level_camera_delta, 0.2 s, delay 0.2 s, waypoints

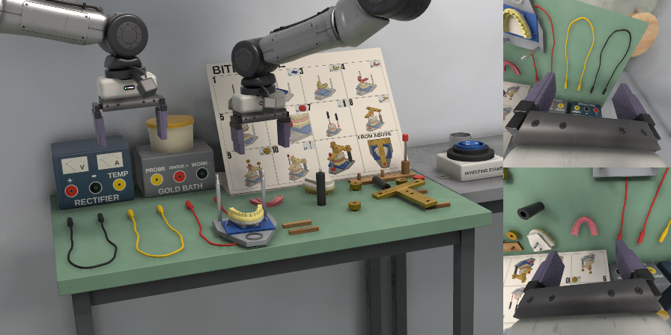R -3 360 1505, 0 100 -1, -93 0 -37, 85. L -226 284 1311, 0 100 0, -95 0 -30, 94. Base. Camera 1337, -2 26 96, 100 6 0

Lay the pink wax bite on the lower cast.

R503564517501524499500 L500500501 B500500500
